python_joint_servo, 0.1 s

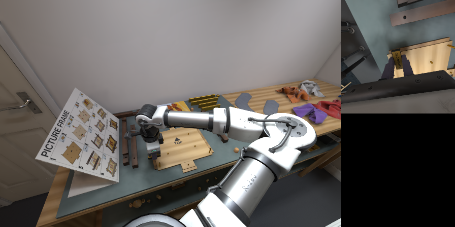R joints 76 104 -88 134 -78 82 -32, 581 -48 928, -1 -1 -100, 100 0 -1, 21. Torso joints 628. Base. Camera 252 -24 1430, 74 -23 -64, -30 -96 0
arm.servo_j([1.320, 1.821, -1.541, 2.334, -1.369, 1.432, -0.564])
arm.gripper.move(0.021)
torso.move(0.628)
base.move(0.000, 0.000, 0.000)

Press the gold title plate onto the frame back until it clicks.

arm.servo_j([1.324, 1.820, -1.540, 2.335, -1.369, 1.432, -0.567])
arm.gripper.move(0.000)
base.move(-0.006, -0.014, 0.000)
